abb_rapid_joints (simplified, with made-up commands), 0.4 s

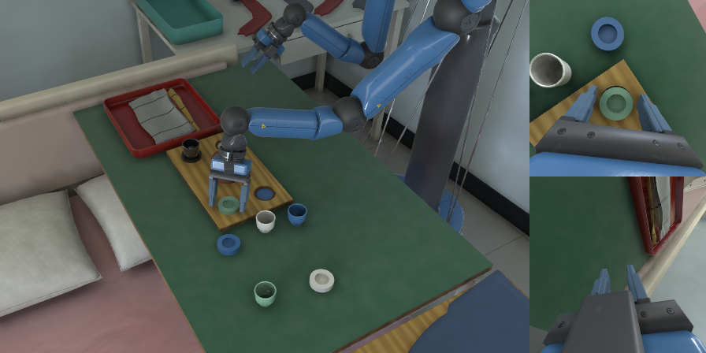R joints 4 -6 134 3 -86 -93, 502 -235 86, 67 0 -75, 75 0 67, 33. L joints 4 40 66 -18 -93 -126, 694 331 37, 18 33 -93, 88 -48 0, 72. Torso joints 547. Base. Camera 884 1376 1097, -20 -71 -67, -97 25 2
T_ROB_R: MoveAbsJ [4.3,-5.6,133.7,3.1,-86.4,-93.5], v10, fine, tool0;
T_ROB_R: g_MoveTo 32.6;
T_ROB_L: MoveAbsJ [4.2,39.6,66.0,-18.4,-93.1,-125.9], v10, fine, tool0;
T_ROB_L: g_MoveTo 72.3;
Set_torso [546.9];
Set_base [0.0,0.0,0.0];

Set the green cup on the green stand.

T_ROB_L: MoveAbsJ [4.2,40.6,68.8,-18.5,-96.7,-127.1], v80, fine, tool0;
Set_base [0.0,-0.1,0.0];
